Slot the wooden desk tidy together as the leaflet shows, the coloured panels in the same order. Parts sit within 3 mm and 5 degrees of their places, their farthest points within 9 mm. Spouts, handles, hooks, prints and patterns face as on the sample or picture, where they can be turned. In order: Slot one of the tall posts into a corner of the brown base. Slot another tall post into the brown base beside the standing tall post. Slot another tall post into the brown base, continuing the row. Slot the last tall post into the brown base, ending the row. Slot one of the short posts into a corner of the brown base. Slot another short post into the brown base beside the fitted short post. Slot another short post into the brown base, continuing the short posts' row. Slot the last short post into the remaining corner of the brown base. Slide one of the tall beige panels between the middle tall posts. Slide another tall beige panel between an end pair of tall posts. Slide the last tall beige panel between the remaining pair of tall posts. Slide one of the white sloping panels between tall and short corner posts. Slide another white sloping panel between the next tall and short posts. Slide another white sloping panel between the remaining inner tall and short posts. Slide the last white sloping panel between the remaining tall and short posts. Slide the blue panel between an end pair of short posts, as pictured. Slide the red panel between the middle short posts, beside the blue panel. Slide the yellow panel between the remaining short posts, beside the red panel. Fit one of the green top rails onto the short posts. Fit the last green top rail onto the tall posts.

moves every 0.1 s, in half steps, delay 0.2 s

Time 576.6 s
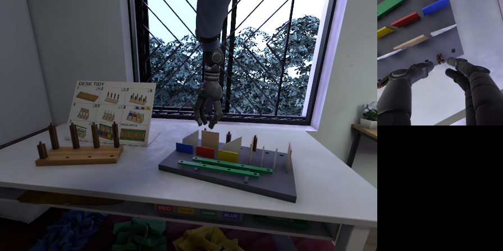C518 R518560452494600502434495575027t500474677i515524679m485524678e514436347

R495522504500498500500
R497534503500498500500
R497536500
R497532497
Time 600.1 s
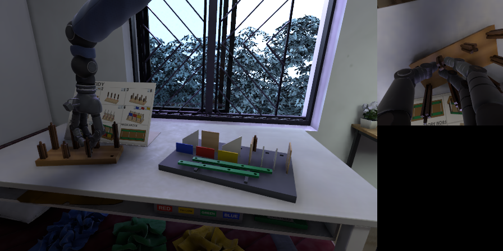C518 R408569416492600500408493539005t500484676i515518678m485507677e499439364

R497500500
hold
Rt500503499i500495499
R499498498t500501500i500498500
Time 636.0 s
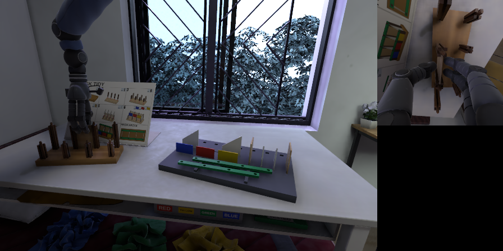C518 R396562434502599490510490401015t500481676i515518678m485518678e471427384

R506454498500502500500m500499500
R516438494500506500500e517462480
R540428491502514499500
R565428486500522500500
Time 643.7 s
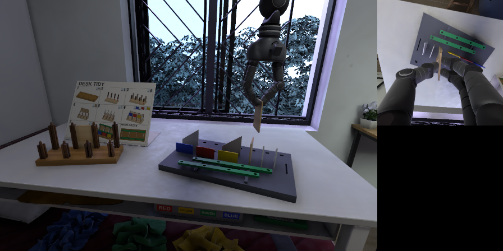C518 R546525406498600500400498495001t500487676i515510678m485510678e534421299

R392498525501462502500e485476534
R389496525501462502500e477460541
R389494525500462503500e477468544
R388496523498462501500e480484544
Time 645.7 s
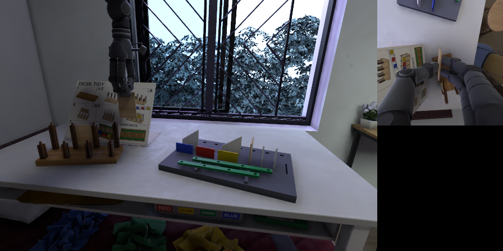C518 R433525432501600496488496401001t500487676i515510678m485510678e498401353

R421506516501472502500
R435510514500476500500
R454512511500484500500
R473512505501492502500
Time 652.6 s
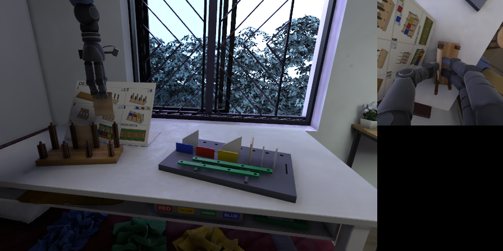C518 R416527436505600502515501401000t500487676i515510678m485510678e484399364

hold
Rt500503500i500496498m500496498
hold
hold
R497498500500500497500
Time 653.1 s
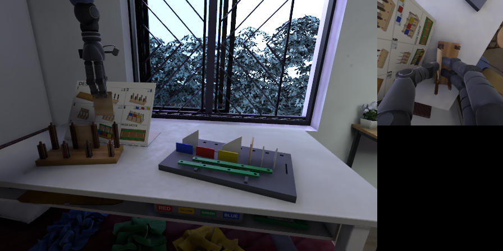C518 R416527436505600502515501401000t500487676i515510678m485510678e484399364

R496500498500500494500
R495502497502502490500
R493502498502502487500
R493502498502502487500
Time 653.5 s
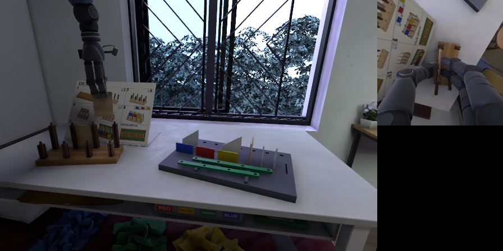C518 R416528436508600503515501401000t500487677i515510678m485509678e482398366

R493502498502502487500
R495500497
R495498497500500494500
hold
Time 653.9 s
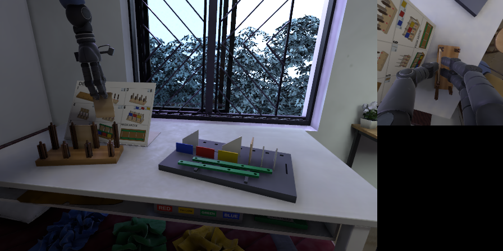C518 R415529436516599504513502401000t500487677i515510678m485509678e476396369

R497498500
hold
hold
hold
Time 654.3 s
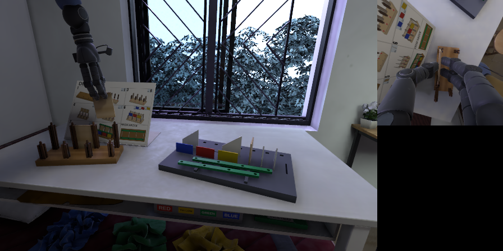C518 R415529436517598504514501401000t500487677i515510678m485509678e475396370

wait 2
R495504497
R495512494t500504498i500497499
R496518495
R497518497
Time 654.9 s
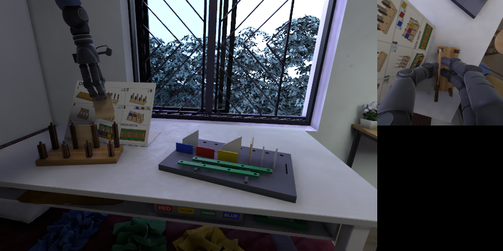C518 R415530435517598504514501401000t500487677i515510678m485509678e475397371

R496514498
R496510498
R496508498
R499508498
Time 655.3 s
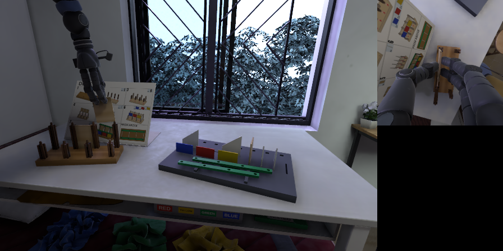C518 R415534435517598504514501401000t500487676i515510678m485509678e475400372

R499508498
R499508498
hold
hold
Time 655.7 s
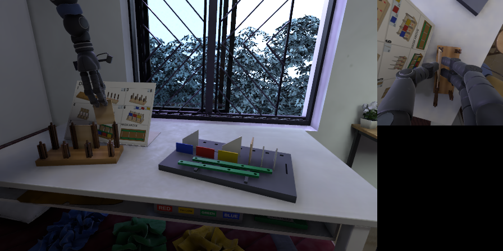C518 R415536435517598504514501401000t500487676i515510678m485509678e476401372

hold
R496492498
R497484500
R497472500
R499464498e499480490
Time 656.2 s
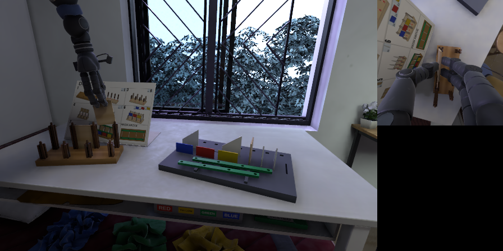C518 R415535435517598504514501401000t500487676i515510678m485509678e476400372

R496468498e498480491
R496478498
hold
hold
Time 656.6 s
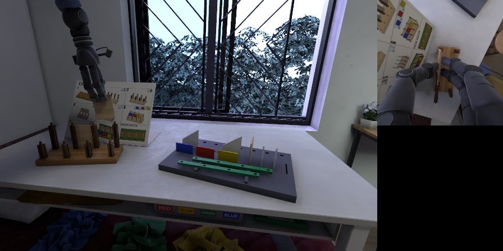C518 R415530435517598504514502401000t500487676i515510678m485509678e475396370

hold
hold
R496498498498502501500
R497502500497502503500
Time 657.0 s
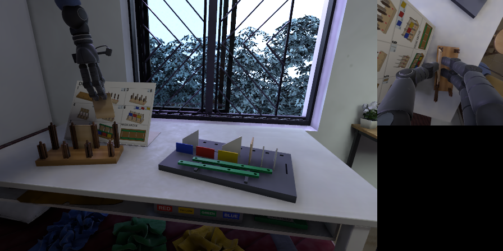C518 R415529435517598504514501401000t500487676i515510678m485509678e475396370

R496506501494504505500
R496508501490504506500
R496506501491502505500
R497504500495502504500
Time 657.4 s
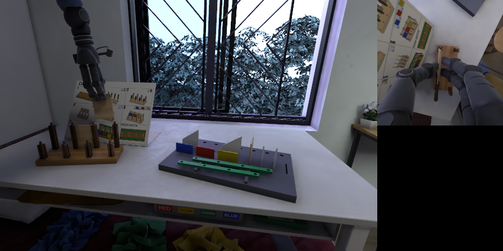C518 R415531435514599499511497401000t500487676i515510678m485509678e476399371

R497500500
hold
hold
hold
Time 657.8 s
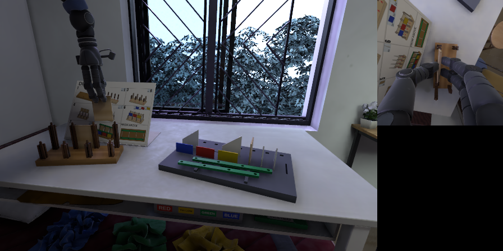C518 R415531436512599497510495401000t500487676i515510678m485509678e476400371

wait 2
R496502498500498500500
R496506498498496501500
R497512497t500505498m500498499
R499514498
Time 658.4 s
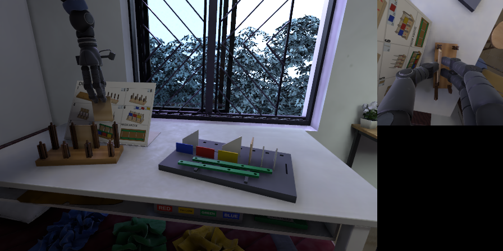C518 R414532436512599496512495401000t500487676i515510678m485509678e476400371

R497512497
R496510498
R496508498
R499508498
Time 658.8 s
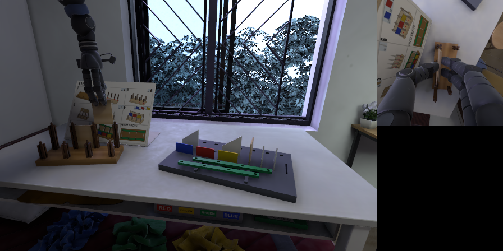C518 R414535435512599496512495401000t500487676i515510678m485510678e477402372

R499508498
R499508498
hold
R499500498
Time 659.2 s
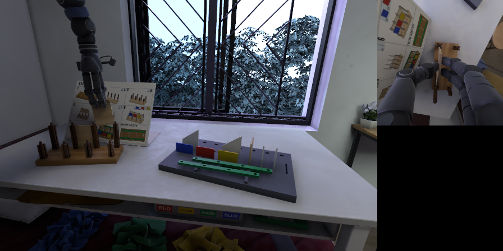C518 R414537435512599496512495401000t500488676i515510678m485510678e477404373

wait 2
R499496498
R500496500500502503500
R500496500500502506500
R503494500500502506500
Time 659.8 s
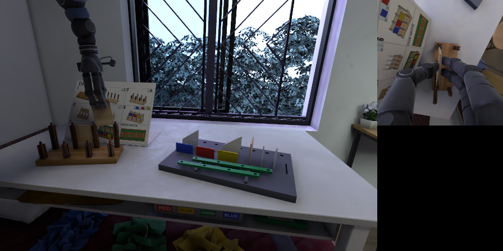C518 R415537435511599496512495401000t500487676i515510678m485510678e477404372

R503494500500502506500
R500494500498502507500
R500494500498502507500
R502492499500502506500
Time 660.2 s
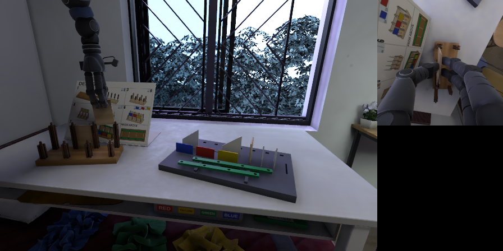C518 R415537436506600495510494401000t500487676i515510678m485510678e481405370

R502494499501502507500
R502494499
R497496497500500503500
R493496498500500503500
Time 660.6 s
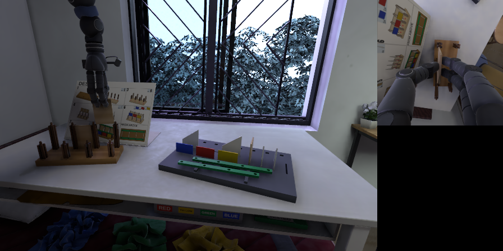C518 R416536436501600495510495401000t500487676i515510678m485510678e484406368

R493498498
hold
R496498498
hold
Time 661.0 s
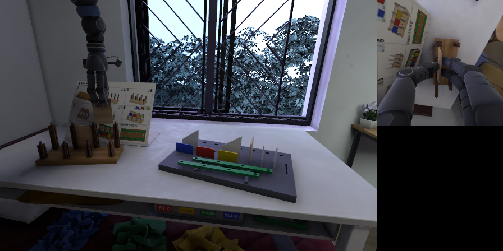C518 R415536436500600495510495401000t500487676i515510678m485510678e485407368

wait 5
R497498500499502498500
hold
R499500498499502498500
R499500498499502498500
R499498498497502500500
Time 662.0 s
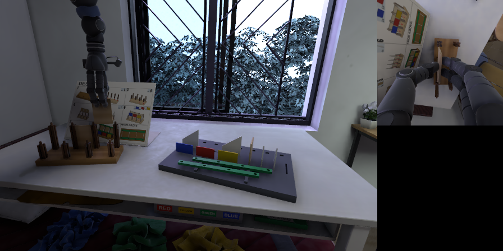C518 R415536436501600494508494401000t500487676i515510678m485510678e484407368

hold
R499498498500502500500
hold
hold
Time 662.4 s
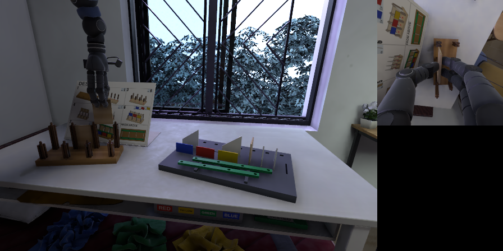C518 R416536436501600493507493401000t500487676i515510678m485510678e484407369

R496496498
hold
hold
hold
hold
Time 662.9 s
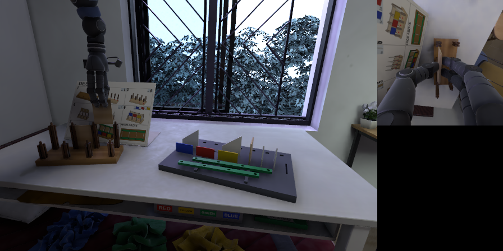C518 R415536436501600493507493400000t500487676i515510678m485510678e484407369

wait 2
R497500500
R497504500
R499508498
R497508497
R497506497e495502504
R497504500e495500504
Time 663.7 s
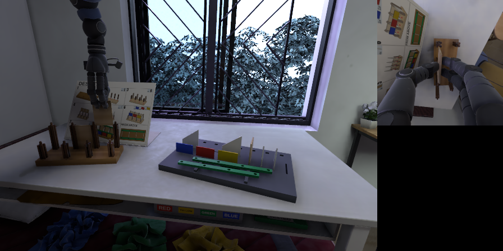C518 R416538436501600493507493400000t500487676i515510678m485510678e484408369

R497500500e497502503
Re500508503
hold
hold
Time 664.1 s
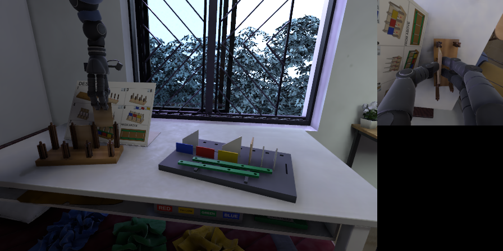C518 R416539436501600493507493400000t500487676i515510678m485510678e484408369

R496506498
R496518498
R497534497500498500500
R499544498
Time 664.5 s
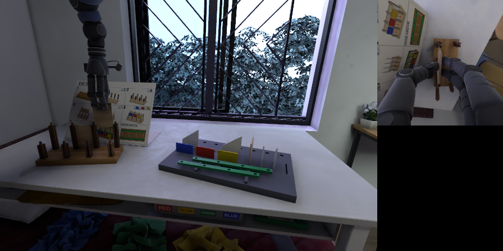C518 R415541436501600493507493400000t500487676i515510678m485510678e484409370

R499550498502498499500
R496548498502498499500
R496548498
R497548497e493528514
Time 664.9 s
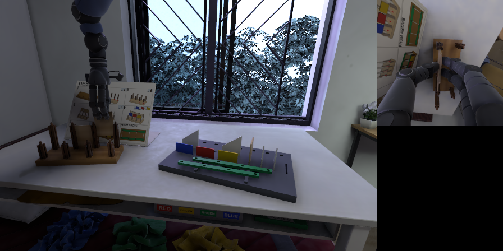C518 R415552436501600493509493401000t500487676i515510678m485510678e484416372

R499538498500498500500e492522512
R499526498e497520508
R497520497e500520506
R497514497502500499500e501518504
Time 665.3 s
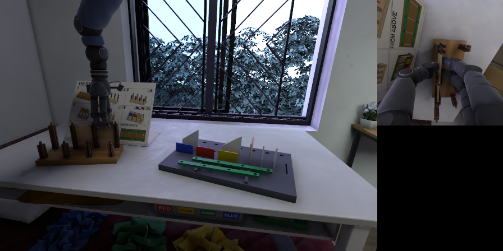C518 R415560436501600493510493401000t500487676i515510678m485510678e482420375

hold
Rt500503499i500496498m500496499
hold
hold
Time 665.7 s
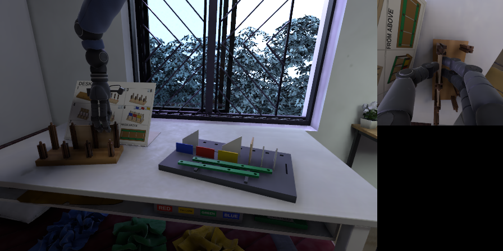C518 R415562435501600493510493401001t500487676i515511679m485511678e482422375

Rt500502499i500498499m500498499
Rt500501500i500500501m500501500
Rt500499500i500502500m500502500
Rt500497500i500503500m500503500
Rt500496500i500504500m500504500
Rt500494500i500506500m500506500
R497496500t500496500
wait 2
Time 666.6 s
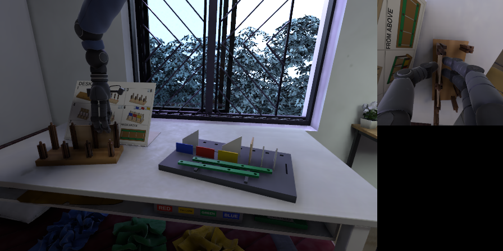C518 R415562435501600493510493401013t500481676i515516678m485516678e482422375

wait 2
R499496498
R499490498t500494501i500506500m500506500
R500482497
R508466493506500500500t500495500
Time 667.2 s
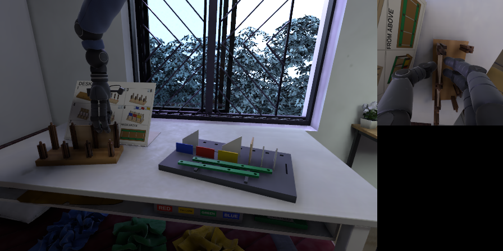C518 R415561436501600493510493401016t500480676i515519678m485519678e482422375

R518450487514500501500
R531440481523500502500
R538444477527500503500
R537458478525500502500
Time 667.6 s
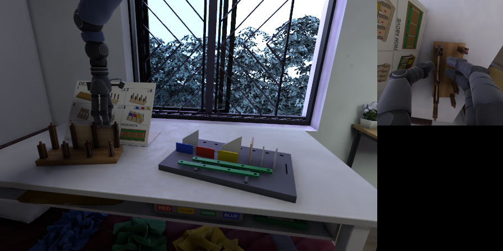C518 R419553434501600503510502400026t500475676i515523678m485523678e491416367

R528476484520500501500e552492444
R518492490514500501500e532500464
R508506493508500501500
R502508496
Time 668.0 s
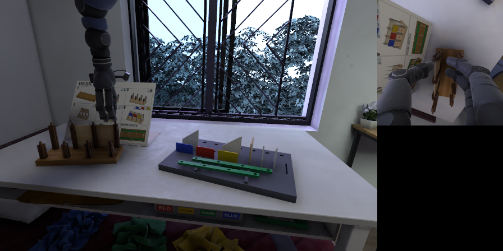C518 R426547430499598519510519402026t500475676i515524678m485524678e502413355

hold
hold
hold
hold
hold
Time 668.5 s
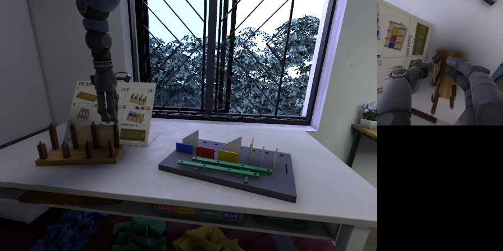C518 R427548430499598519510519402026t500475676i515524678m485524678e503414354

hold
R497506497
R496514495
R497518497
R496516498
R496514498
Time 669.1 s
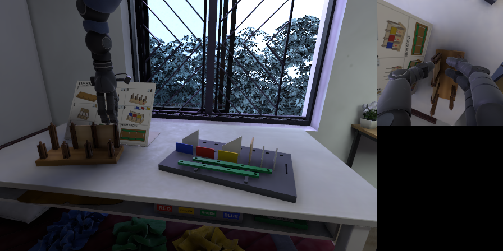C518 R427551430499598519510519402026t500475676i515524678m485524678e503416354

R495510497
R495508497
R495512497500500500500t500499501
hold
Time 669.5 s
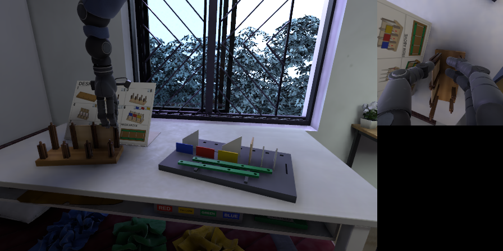C518 R426553430499598520510520402026t500475676i515524678m485524678e503418355

hold
hold
R497506497t500498502
R497500497
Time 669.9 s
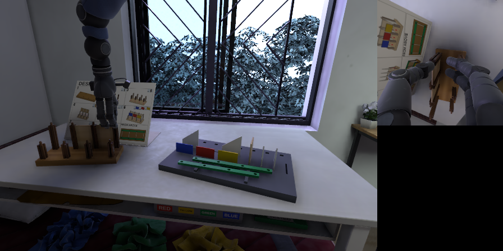C518 R426553430499598521510521403026t500475676i515524678m485524678e503418355

R497496497t500498502
R499492498t500498501
R499490498
R499488498
R500482497500502500500t500500499
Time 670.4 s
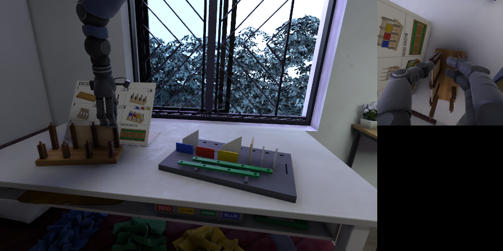C518 R426552430499598520510520402027t500474677i515524678m485524678e503417355

R507476496500506500500t500501499
R523476493499512498500e511486482
R542478490497520500500t500505500i500495500m500495500e516488476
R559484488496528501500i500494500e525496468
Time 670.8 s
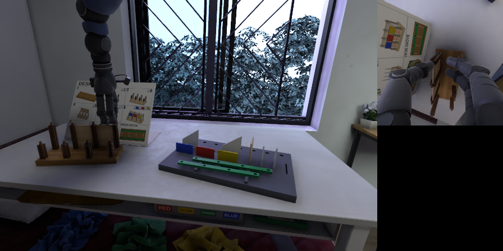C518 R427549429499598520507520402027t500474677i515524678m485524678e504415352

R572488488496534501500t500505500m500494500e529502464
R576494487494536500500t500502499i500498499m500498499
R579496487496538498500t500505499i500496499m500496499
R576500487497538500500t500501500i500498500m500499500
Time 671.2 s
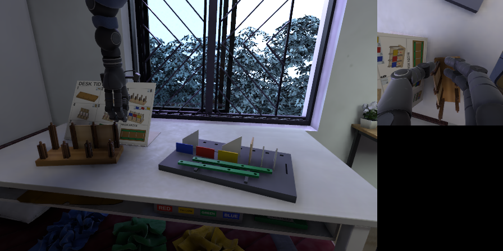C518 R443546427503599516483516403016t500479676i515518678m485518678e510414345

R576500487496538501500t500503499i500497499m500497499e526512466
R578502486496536501500t500500501i500501501m500501501e524508466
R576500487496536501500i500501500m500501500
R578502486496538501500
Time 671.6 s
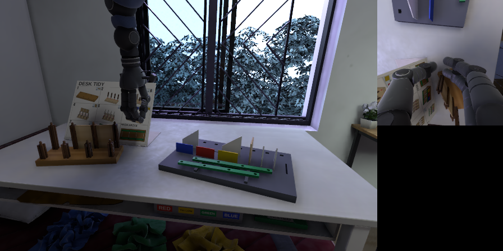C518 R460547424506599512457513411011t500482676i515516678m485516677e516415337

R578502486496538501500i500501500
R578504486497536500500
R576502487497536500500e521512469
R578500486496538501500e519510470
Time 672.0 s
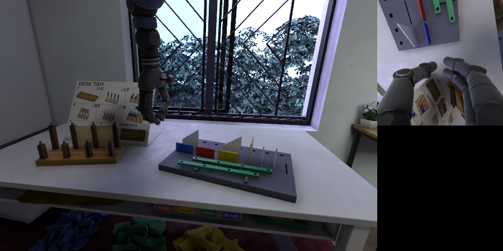C518 R475548422506599508436510424013t500481677i515517678m485517678e521419329

R578500486497538503500e519514470
R578502486498536501500e519518470
R578502486498536501500e518518471
R578500486497536503500e516518473
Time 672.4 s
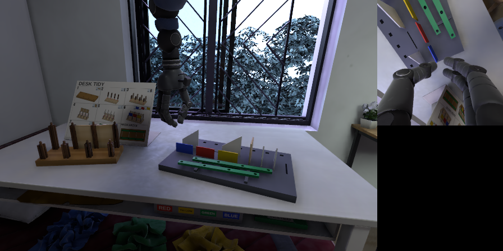C518 R494549419506600504416507446013t500481677i515517678m485518678e525421322

R576500487498536504500e515518474
R578502486500538503500
R578500486498538501500
R578500486498538501500
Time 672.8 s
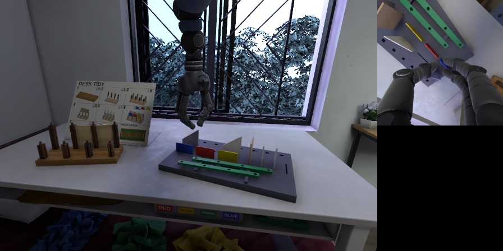C518 R511550416503600501405504471013t500481677i515517678m485518678e529424316

R576502487500536503500
R578502486500536503500e510518484
R579502484500536503500e508514485
R576502487500536503500e506514489
